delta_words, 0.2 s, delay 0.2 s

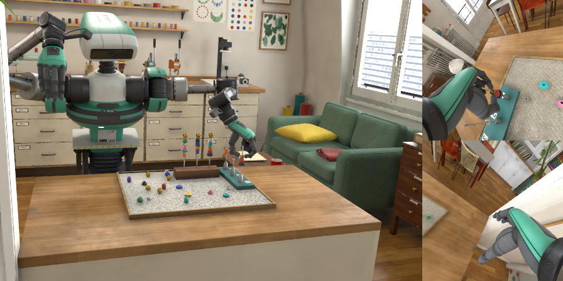R -437 206 1275, 0 100 0, 30 0 -95, 96, tips 15 -12 123, 21 106 124, 4 106 125, -13 107 122, -28 104 102. L 135 445 1493, 0 100 0, -93 0 36, 8, tips 17 -30 106, 18 -61 107, 6 -45 64, -10 -42 57, -22 -41 52. Base. Camera 563, 1 25 97, 100 -5 0

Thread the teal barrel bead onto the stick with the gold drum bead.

R right 0 tipaway 0 L up 22 open 5t500503500i499495500m500501508r500502508l501503505
